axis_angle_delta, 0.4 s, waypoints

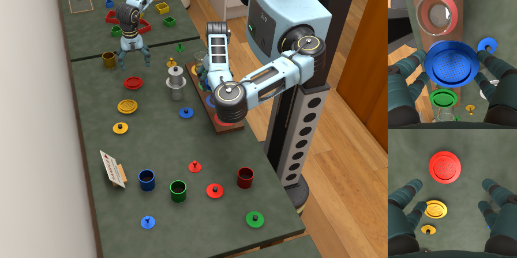R 524 -240 121, -1 1 -100, -100 8 1, 81, tips 19 -48 131, 19 48 131, -19 49 131, -19 -48 131. L 273 2 154, 0 1 -100, 100 -4 0, 67, tips 19 41 131, 19 -43 131, -19 -43 131, -19 42 131. Base. Camera 672 1034 1128, -20 -64 -74, -96 30 0

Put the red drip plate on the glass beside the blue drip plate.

right position: 1.6 -1.4 -7.1; rotation: -0.17 -0.65 0.74 1.4; gripper: 8.1; thumb: 0.0 0.0 0.0; index: 0.0 0.0 0.0; middle: 0.0 0.0 0.0; ring: 0.0 0.0 0.0
left position: -2.7 -5.2 -2.3; rotation: -0.07 0.00 1.00 7.1; gripper: 5.2; thumb: 0.0 -0.4 0.0; index: 0.0 0.7 0.0; middle: 0.0 0.6 0.0; ring: 0.0 -0.6 0.0
base: 0.0 0.0 0.0
